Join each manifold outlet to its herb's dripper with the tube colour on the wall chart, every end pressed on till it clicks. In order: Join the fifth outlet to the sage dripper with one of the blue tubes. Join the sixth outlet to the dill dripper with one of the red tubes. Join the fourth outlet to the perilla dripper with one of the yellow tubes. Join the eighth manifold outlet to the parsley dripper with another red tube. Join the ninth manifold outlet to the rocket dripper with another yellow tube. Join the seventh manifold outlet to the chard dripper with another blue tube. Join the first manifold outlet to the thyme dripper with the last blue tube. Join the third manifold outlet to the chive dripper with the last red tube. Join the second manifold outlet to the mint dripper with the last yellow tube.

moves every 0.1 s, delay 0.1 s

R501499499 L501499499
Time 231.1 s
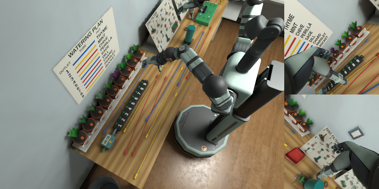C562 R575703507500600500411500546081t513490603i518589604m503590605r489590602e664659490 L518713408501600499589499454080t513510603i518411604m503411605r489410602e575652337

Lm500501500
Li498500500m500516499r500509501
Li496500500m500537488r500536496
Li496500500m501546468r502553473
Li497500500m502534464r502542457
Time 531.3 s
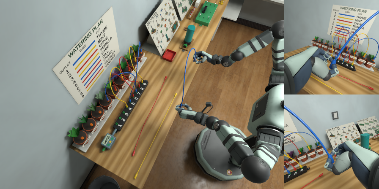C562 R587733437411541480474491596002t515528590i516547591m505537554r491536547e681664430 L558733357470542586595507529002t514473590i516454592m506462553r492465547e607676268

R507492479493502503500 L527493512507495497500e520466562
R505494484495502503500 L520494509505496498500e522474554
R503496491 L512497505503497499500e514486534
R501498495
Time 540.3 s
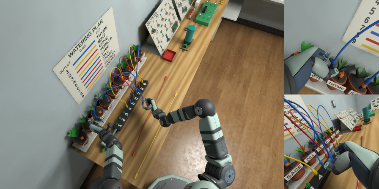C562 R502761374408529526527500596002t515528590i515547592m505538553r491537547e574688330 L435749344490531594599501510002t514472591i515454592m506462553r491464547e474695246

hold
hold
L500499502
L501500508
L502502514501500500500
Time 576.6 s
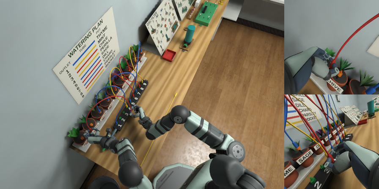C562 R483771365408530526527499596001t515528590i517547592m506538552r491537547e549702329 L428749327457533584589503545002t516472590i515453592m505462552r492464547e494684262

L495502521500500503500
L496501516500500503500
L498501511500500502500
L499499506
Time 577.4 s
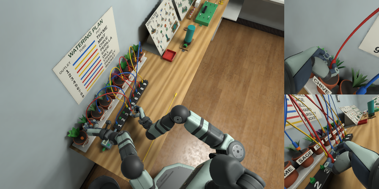C562 R483771365408530526527500596001t515528590i517547592m506538552r491537547e549702329 L425751337455532584589507545002t516472590i515453592m505462552r492464547e494692268

hold
hold
hold
hold
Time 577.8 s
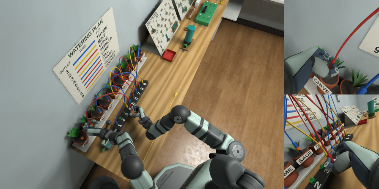C562 R483771365408530526527500596001t516528591i517547592m506538552r491537547e549702329 L425751337455531584589507545002t516472590i515453592m505462552r492464547e494692268

hold
hold
L501501499
L501503499
L501505499
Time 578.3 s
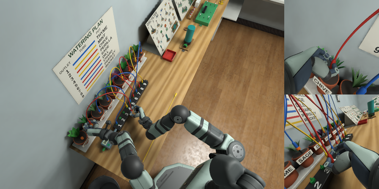C562 R483771365408530526527500596001t516528591i517547592m506538552r491537547e549702329 L425751337455531584589507545002t516472590i515453592m505462552r492464547e494692268

L501505499500500501500
L501505499
L501504499500500502500
L501503499501500503500
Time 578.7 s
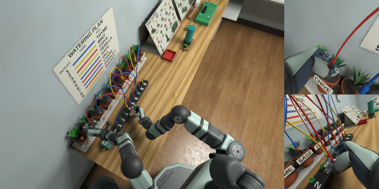C562 R483771365408530526527500596001t516528591i517547592m506538552r491537547e549702329 L425753337455531584589508545002t516472590i515453592m505462552r492464547e494694269

L502504499t500492497
Lt500491496i502510493
L502503500500500500500t500489495i503511492
L501502500t500487494i502513491
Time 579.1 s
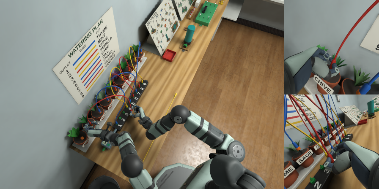C562 R483771365408530526527500596001t516528591i517547592m506538552r491537547e549702329 L425754337454529584589510545002t516472590i516453591m505462552r492464547e494696270

Lt500486494i502514491
Lt501484492i504515489
hold
Li503515489
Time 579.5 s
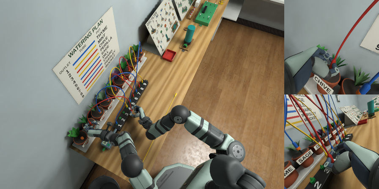C562 R483771365408530526527500596001t516528591i517547592m506538552r491537547e549702329 L425754337454529584589510545001t516472590i516453591m505462552r492464547e494696270

Lt501484491i504516488
L502503500498500501500t502479488i505520485
L502505500496500502500t502479487i505520484
L502507500496500502500t501479487
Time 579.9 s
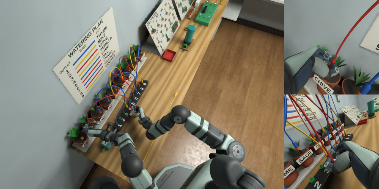C562 R483771365408530526527499596001t516528591i517547592m506538552r491537547e549702329 L425754337454529584589511545001t516472590i516453591m505462552r492464547e494696270

L502510500496500502500
L502512500
L502514500
L502515499
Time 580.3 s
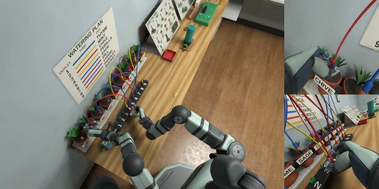C562 R484771364408529526527500596001t516528591i517547592m506538552r491537547e549702329 L425755337452531582588517545001t517471590i516453591m505462552r492464547e495698271

L502513500
L502513499
Lt501479486i505520485
hold
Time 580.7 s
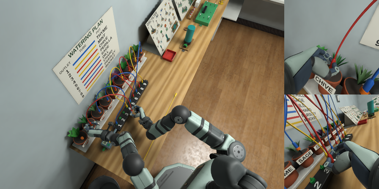C562 R484771364408529526527499596001t516528591i517547592m506538552r491537547e549702329 L425756337452530582588517545001t517471590i516453591m505462552r492464547e494699272

hold
L502508499
L502505499
L502502499
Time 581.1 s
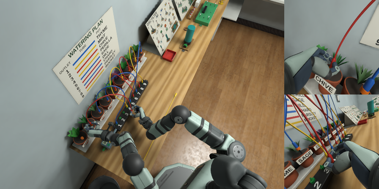C562 R484771365408529526527500596001t516528591i517547592m506538552r491537547e549702329 L425756337452531582588517545000t519470590i515453591m505462552r492464547e494699272

L501499499
L501498499
L501496499
Lt499483490i504517488r500499499
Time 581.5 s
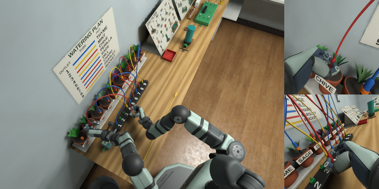C562 R483771365408530526527500596001t516528591i517547592m506538552r491537547e549702329 L425756337453532582588516544000t518470590i515453592m505462552r492464547e495698271

Lt499487492i503514491m500499499
Lt500489493i503513492
Lt500486492i503515491
Lt500488494i502512493m500500501
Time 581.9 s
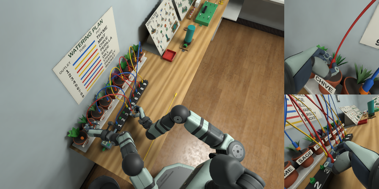C562 R483771365408530526527500596001t516528591i517547592m506538552r491537547e549702329 L425756337453532582588516544001t517471590i515453592m505462551r492463546e495697271

L501499499t500496498i501504498
Lt500499500i499500500m500501500
L501499499t500500499i499499500m500500499
L502499498t500500499
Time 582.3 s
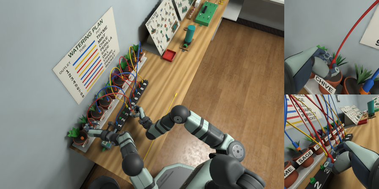C562 R483771365408530526527500596001t516528591i517547592m506538552r491537547e549702329 L425756337453532582588516544002t517472591i516452592m505462552r492463546e495697271

L505499492t500500499i500499499
L508497486t500502500i499497499
L512493479t500506501i499492499m500501503r500501503
L514489474t499504501i499494500m500501505r500501504e503482492
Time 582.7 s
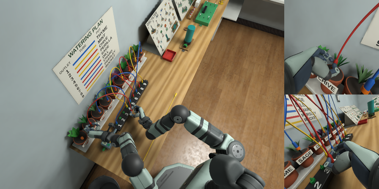C562 R483771365408530526527500596001t516528591i517547592m506538552r491537547e549702329 L427755334453532582588516544004t517473590i515450592m505462551r492463546e495695270

L516482471t498502500m500502507r500501504e506475489
L517474470m500501506r500501505
L516471471m500500505r500501504
L514474474m500500504r500501504
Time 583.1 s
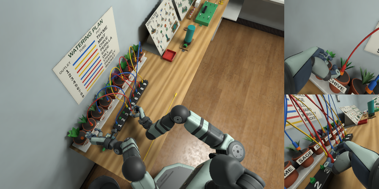C562 R483771365408530526527500596001t516528591i517547592m506538552r491537547e549702329 L433748323453532582588516544010t515477590i514445592m505464558r492465551e497684265

L512479480
L508485486
L505492493
hold
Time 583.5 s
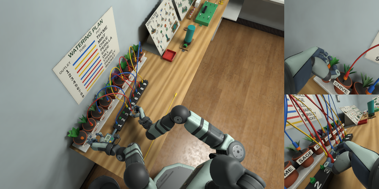C562 R483771365408530526527499596001t516528591i517547592m506538552r491537547e549702329 L437739314453532582588516545010t515477590i514444592m505464562r492466555e499675258

hold
hold
hold
R497500499
R491500500
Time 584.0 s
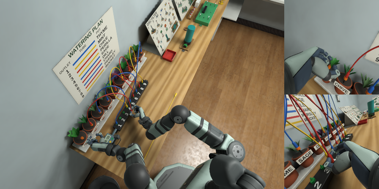C562 R483771365408530526527500596001t516528591i517547592m506538552r491537547e549702329 L437739314453532582588516545010t515477590i514444592m505464562r492466555e500674258

R485501501499500499500
R482501502
R480502502
R480502501500500499500
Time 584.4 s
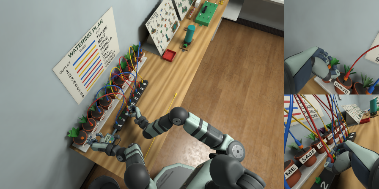C562 R476772365408531526527500596001t516528591i517547592m506538552r491537547e548704327 L437739314453532582588516545010t515477590i514444592m505464562r492466555e500674258

R484501501
R489500501e498507499
R495500500e501505503
Re501503502
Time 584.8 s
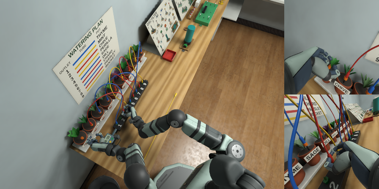C562 R470773366409531526527500596001t516528591i517547592m506538552r491537547e546707325 L437739314453532582588516545010t515477590i514444592m505464562r492466555e500674258

hold
hold
R501501500
R501503500
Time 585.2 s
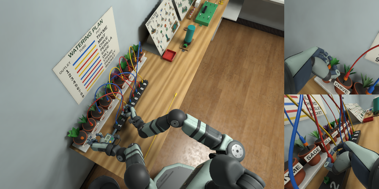C562 R470773366409531526527500596001t516528591i517547592m506538552r491537547e546707326 L437739314453532582588516545010t515477590i514444592m505464562r492466555e500674258

R501505500
R501504500
R502505500
R502504499501500501500
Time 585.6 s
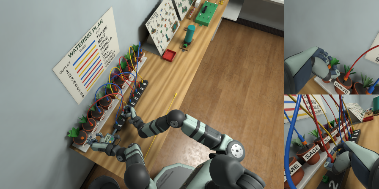C562 R470775366409531526527500596001t516528591i517547592m506538552r491537547e546709326 L437739314453532582588516545010t515477590i514444592m505464562r492466555e500674258

R501504499
R501504499501500500500t502509496i500491495
Rt501510495i500490494
Rt501512494i501488493
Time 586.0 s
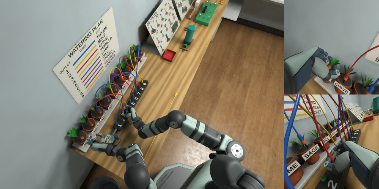C562 R470776366408530527527498596001t518529590i517547592m506538552r491537547e545711326 L438738314453532582588516545010t515477590i514444592m505464562r492466555e500674258

Rt501513494i501487492
Rt501514493i502486491
Rt501515492
hold
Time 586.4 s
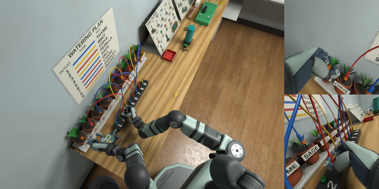C562 R470776367409530527527498596000t518529590i515547592m506538552r491537547e545711326 L438739314453532582588516545010t515477590i514444592m505464562r492466555e500674258

Ri503485490
hold
R500503497503499499500t501519489i505481486m500500501
R500505496508499497500t501520487i504480484e497514499
